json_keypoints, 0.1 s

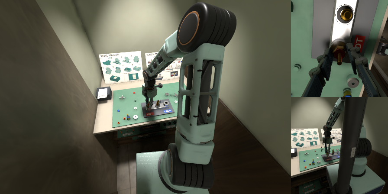R 462 66 96, 0 -1 -100, -86 -51 0, 33. Base. Camera -2 129 712, 66 -5 -75, -8 -100 0
{"arm": {"points": [462.5, 67.1, 216.4, 485.5, 79.7, 96.3, 439.4, 52.6, 96.5]}, "base": [0.0, 0.0, 0.000]}

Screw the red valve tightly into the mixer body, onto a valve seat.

{"arm": {"points": [462.1, 67.0, 216.4, 476.6, 88.8, 96.3, 448.3, 43.5, 96.5]}}
